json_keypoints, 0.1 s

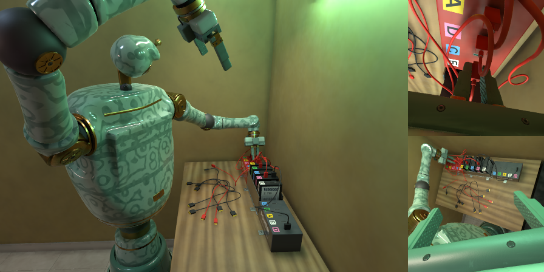R 367 21 690, 11 62 -78, 80 -52 -29, 110. L 326 635 127, 26 -43 -87, 87 49 1, 15. Base. Camera 645 -542 700, -46 82 -34, 88 48 -2
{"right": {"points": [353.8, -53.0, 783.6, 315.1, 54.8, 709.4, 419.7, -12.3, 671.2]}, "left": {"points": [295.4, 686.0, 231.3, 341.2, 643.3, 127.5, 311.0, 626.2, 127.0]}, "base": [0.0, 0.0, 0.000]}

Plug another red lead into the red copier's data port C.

{"right": {"points": [353.8, -52.9, 783.7, 315.0, 54.9, 709.5, 419.5, -12.3, 671.2]}, "left": {"points": [296.2, 684.5, 221.4, 335.6, 638.3, 117.4, 318.2, 628.4, 117.1]}}
